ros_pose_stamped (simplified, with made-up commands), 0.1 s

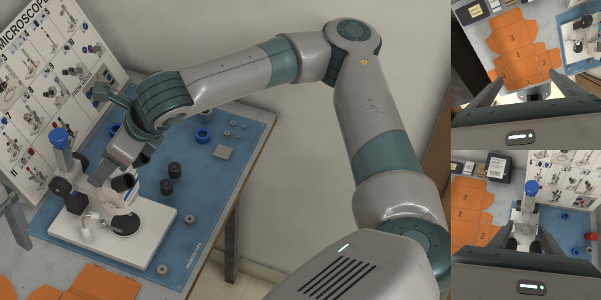R 633 -270 1009, 51 10 -86, 19 -98 0, 71. L 588 32 1092, 0 0 -100, 0 -100 0, 128. Base. Camera 31 258 1969, 35 -54 -77, -84 -55 0
right_pose: {position: {x: 0.6331, y: -0.2698, z: 1.0085}, orientation: {x: -0.959, y: -0.090, z: -0.266, w: 0.026}}
right_gripper: {position: 0.0705}
left_pose: {position: {x: 0.5884, y: 0.0320, z: 1.0923}, orientation: {x: -1.000, y: 0.000, z: 0.001, w: 0.001}}
left_gripper: {position: 0.1280}
base: {forward: 0.0000, left: 0.0000, turn_left: 0.000}

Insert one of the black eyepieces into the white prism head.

right_pose: {position: {x: 0.6259, y: -0.2717, z: 1.0198}, orientation: {x: -0.961, y: -0.087, z: -0.262, w: 0.026}}
left_pose: {position: {x: 0.5885, y: 0.0319, z: 1.0920}, orientation: {x: -1.000, y: 0.000, z: 0.001, w: 0.001}}
